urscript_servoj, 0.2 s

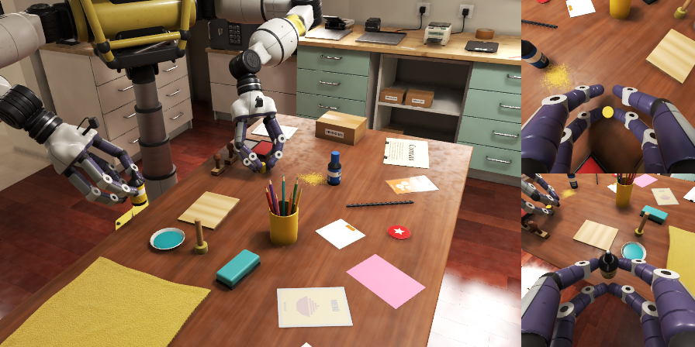R joints 81 51 -83 81 -72 53 -127, 916 -332 108, 36 58 -73, 85 -53 0, 35, tips 30 -29 235, 29 31 235, -29 11 229, -29 -12 229. L joints 92 29 -104 96 -121 58 -26, 886 117 42, 55 -15 -82, -26 -97 0, 17, tips 30 21 234, 29 -21 234, -29 -23 235, -29 23 235. Torso joints 547. Camera 1994 -514 739, -76 42 -50, 50 86 -3
servoj([1.4152, 0.8871, -1.4434, 1.4114, -1.2514, 0.9177, -2.2135]) # right
rq_move(211) # right
set_thumb([0.030, -0.029, 0.235]) # right
set_index([0.029, 0.031, 0.235]) # right
set_middle([-0.029, 0.011, 0.229]) # right
set_ring([-0.029, -0.012, 0.229]) # right
servoj([1.6128, 0.5099, -1.8152, 1.6769, -2.1184, 1.0110, -0.4530]) # left
rq_move(234) # left
set_thumb([0.030, 0.021, 0.234]) # left
set_index([0.029, -0.021, 0.234]) # left
set_middle([-0.029, -0.023, 0.235]) # left
set_ring([-0.029, 0.023, 0.235]) # left
set_torso([0.547])

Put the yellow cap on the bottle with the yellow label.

servoj([1.4202, 0.8732, -1.4349, 1.4196, -1.2414, 0.9400, -2.2318]) # right
rq_move(230) # right
set_thumb([0.030, -0.012, 0.229]) # right
set_index([0.033, 0.008, 0.227]) # right
set_middle([-0.029, 0.008, 0.228]) # right
set_ring([-0.029, -0.010, 0.228]) # right
servoj([1.6315, 0.5149, -1.8030, 1.6862, -2.0989, 1.0273, -0.4628]) # left
rq_move(233) # left
set_thumb([0.030, 0.022, 0.234]) # left
set_index([0.029, -0.022, 0.234]) # left
set_middle([-0.029, -0.016, 0.232]) # left
set_ring([-0.029, 0.017, 0.233]) # left
